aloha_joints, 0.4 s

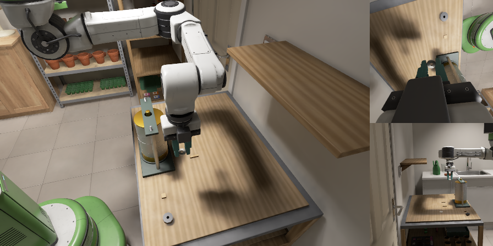R joints 24 93 96 100 -91 -83 -3, 449 -443 214, 0 0 -100, -86 51 0, 22. Torso joints 511. Base. Camera 203 -724 658, 50 54 -67, 72 -69 -2
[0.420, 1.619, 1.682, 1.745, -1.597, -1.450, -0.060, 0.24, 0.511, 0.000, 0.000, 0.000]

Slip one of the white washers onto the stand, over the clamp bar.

[0.276, 1.719, 1.583, 2.026, -1.697, -1.492, -0.211, 0.00, 0.512, 0.000, 0.000, 0.000]
